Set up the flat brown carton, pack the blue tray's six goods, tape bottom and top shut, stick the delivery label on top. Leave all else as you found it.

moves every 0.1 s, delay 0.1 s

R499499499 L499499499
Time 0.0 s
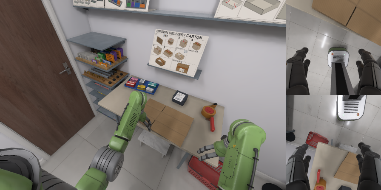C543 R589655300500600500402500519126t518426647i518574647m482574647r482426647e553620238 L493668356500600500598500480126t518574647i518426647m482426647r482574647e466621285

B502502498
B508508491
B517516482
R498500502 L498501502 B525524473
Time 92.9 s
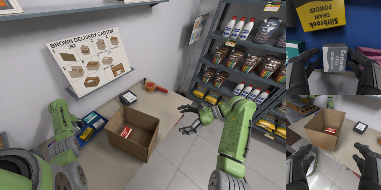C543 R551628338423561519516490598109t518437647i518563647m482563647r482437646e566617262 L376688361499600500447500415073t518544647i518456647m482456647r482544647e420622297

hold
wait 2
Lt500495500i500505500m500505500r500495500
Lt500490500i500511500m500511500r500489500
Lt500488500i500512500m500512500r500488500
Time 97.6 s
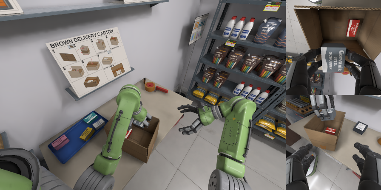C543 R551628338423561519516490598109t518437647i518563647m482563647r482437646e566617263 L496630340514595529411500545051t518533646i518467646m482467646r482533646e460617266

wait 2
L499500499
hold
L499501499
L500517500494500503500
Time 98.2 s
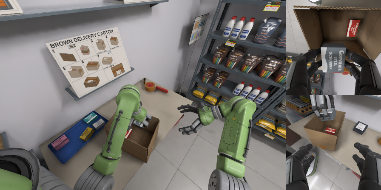C543 R551628338423561519516490598109t518437647i518563647m482563647r482437646e566617263 L496631341514595529411500545051t518533646i518467646m482467646r482533646e460617266

L500536500487500506500
L501547501483499508500
L501550501484499508500
L502552500487500506500
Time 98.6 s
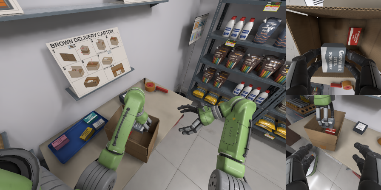C543 R551628338423561519516490598109t518437647i518563647m482563647r482437646e566617263 L496648341504600508410500544051t518533646i518467646m482467646r482533646e462616272

L503553499492500504500e504511506
L503553496496500502500
L504552492
L503549491
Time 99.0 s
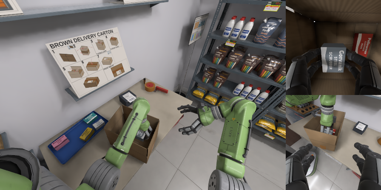C543 R551629338423561519516490598109t518437647i518563647m482563647r482437646e565618262 L497671339500600499410500544051t518533646i518467646m482467646r482533646e463623272

L502544493
L501534496
L501525498
L500513500
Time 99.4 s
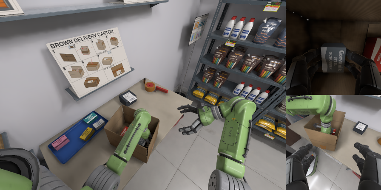C543 R551629338423561519516490598109t518437647i518563647m482563647r482437646e566618262 L498686338500600499410500544051t518533646i518467646m482467646r482533646e462630270

hold
L499499499
Lt500488498
Lt500490498i500515497m500515497r500485497
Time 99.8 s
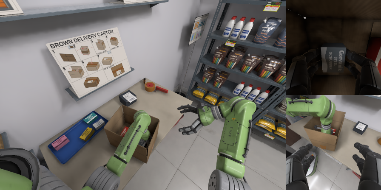C543 R551628338423561519516490598109t518437647i518563647m482563647r482437646e566618262 L498688338500600500410500544051t518533646i518467646m482467646r482533646e462630269

L500500499t500496499i500506499m500506499r500494499
Lt500501500i500499500m500499500r500501500
Lt500501500i500499500m500499500r500501500
L499498499t500501500i500498500m500498500r500501500
L499495499t500502500i500498500m500498500r500502500
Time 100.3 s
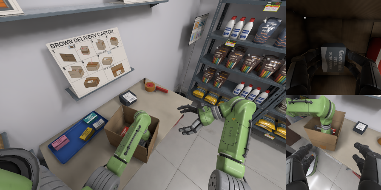C543 R551629338423561519516490598109t518437647i518563647m482563647r482437646e566618262 L498688338500600500410500544055t518535646i518465646m482465646r482535646e462630269

L499491500t500505500i500495500m500495500r500505500
L499475501t500506500i500494500m500494500r500506500
L498457502t500505500r500505500
L496446505m500497500
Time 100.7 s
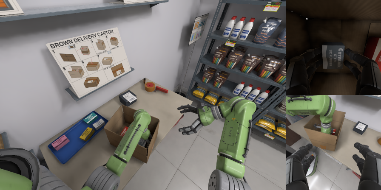C543 R551629338423561519516490598109t518437647i518563647m482563647r482437646e566618262 L498681338500600500410500544065t518540646i518460646m482460646r482540646e462627270

L494445506500500500500
L494444505502500499500
L495444502505500498500
Re500499501 L496445499509500496500e496486493
